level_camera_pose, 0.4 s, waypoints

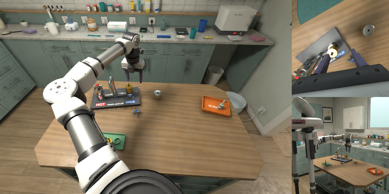R -65 457 586, 0 100 1, 97 0 -24, 66. Base. Head -4 46. Camera 1457, 0 72 70, 100 0 0
R484614396500600501597500476066 B500500500 E500500

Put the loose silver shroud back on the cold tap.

R519634397501600501597499476066
